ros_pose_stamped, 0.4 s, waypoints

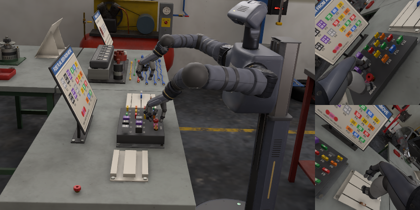R 480 -319 984, 0 0 -100, 100 -7 0, 23, tips 14 28 124, 24 66 125, 6 65 125, -10 40 66, -22 39 60. L 456 6 883, -1 0 -100, -91 41 1, 30, tips 15 -24 125, 24 -69 125, 6 -69 125, -10 -40 66, -22 -40 59. Base. Camera 657 1615 1554, -12 -93 -35, -99 11 5
right_pose: {position: {x: 0.4801, y: -0.3189, z: 0.9835}, orientation: {x: -0.732, y: -0.681, z: 0.000, w: 0.001}}
right_gripper: {position: 0.0229}
right_thumb: {thumb_x: 0.0145, thumb_y: 0.0279, thumb_z: 0.1240}
right_index: {index_x: 0.0236, index_y: 0.0662, index_z: 0.1255}
right_middle: {middle_x: 0.0060, middle_y: 0.0654, middle_z: 0.1248}
right_ring: {ring_x: -0.0097, ring_y: 0.0401, ring_z: 0.0661}
right_little: {little_x: -0.0215, little_y: 0.0388, little_z: 0.0598}
left_pose: {position: {x: 0.4561, y: 0.0065, z: 0.8826}, orientation: {x: 0.545, y: -0.838, z: -0.001, w: 0.004}}
left_gripper: {position: 0.0301}
left_thumb: {thumb_x: 0.0150, thumb_y: -0.0238, thumb_z: 0.1246}
left_index: {index_x: 0.0238, index_y: -0.0689, index_z: 0.1254}
left_middle: {middle_x: 0.0060, middle_y: -0.0691, middle_z: 0.1254}
left_ring: {ring_x: -0.0098, ring_y: -0.0399, ring_z: 0.0660}
left_little: {little_x: -0.0217, little_y: -0.0395, little_z: 0.0591}
base: {forward: 0.0000, left: 0.0000, turn_left: 0.000}

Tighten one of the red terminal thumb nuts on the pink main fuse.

right_pose: {position: {x: 0.4803, y: -0.3196, z: 0.9830}, orientation: {x: -0.732, y: -0.681, z: 0.000, w: 0.001}}
right_gripper: {position: 0.0225}
right_thumb: {thumb_x: 0.0146, thumb_y: 0.0279, thumb_z: 0.1240}
right_index: {index_x: 0.0236, index_y: 0.0663, index_z: 0.1255}
right_ring: {ring_x: -0.0097, ring_y: 0.0401, ring_z: 0.0662}
right_little: {little_x: -0.0215, little_y: 0.0386, little_z: 0.0590}
left_pose: {position: {x: 0.4557, y: 0.0056, z: 0.8831}, orientation: {x: 0.845, y: -0.535, z: -0.002, w: 0.005}}
left_gripper: {position: 0.0300}
left_thumb: {thumb_x: 0.0149, thumb_y: -0.0240, thumb_z: 0.1246}
left_index: {index_x: 0.0237, index_y: -0.0689, index_z: 0.1254}
left_middle: {middle_x: 0.0060, middle_y: -0.0688, middle_z: 0.1255}
left_ring: {ring_x: -0.0098, ring_y: -0.0398, ring_z: 0.0665}
left_little: {little_x: -0.0208, little_y: -0.0395, little_z: 0.0593}
base: {forward: -0.0002, left: 0.0000, turn_left: 0.000}
